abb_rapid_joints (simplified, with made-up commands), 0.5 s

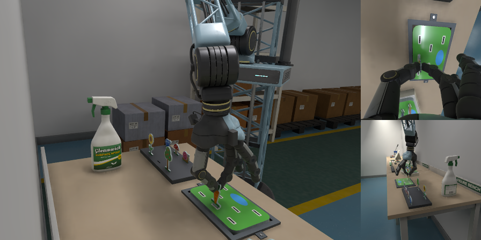R joints 6 62 32 79 -30 53 -115, 805 197 81, -10 7 -99, -83 54 12, 0, tips 0 -12 175, 30 95 176, 0 8 177, -30 95 176. Torso joints 487. Camera 1365 375 396, -86 -44 -27, -47 88 5
MoveAbsJ [6.0,62.3,32.1,78.8,-29.6,52.6,-115.4], v10, fine, tool0;
g_MoveTo 0.0;
Set_thumb [0.0,-11.6,174.6];
Set_index [30.3,95.3,175.8];
Set_middle [0.0,8.0,177.2];
Set_ring [-30.3,95.3,175.8];
Set_torso [486.7];

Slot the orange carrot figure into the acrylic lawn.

MoveAbsJ [5.8,63.2,31.8,78.5,-29.8,52.0,-115.3], v20, fine, tool0;
g_MoveTo 0.3;
Set_thumb [0.0,11.8,162.0];
Set_index [30.3,94.9,176.0];
Set_middle [0.0,-28.3,155.0];
Set_ring [-30.3,94.9,176.0];
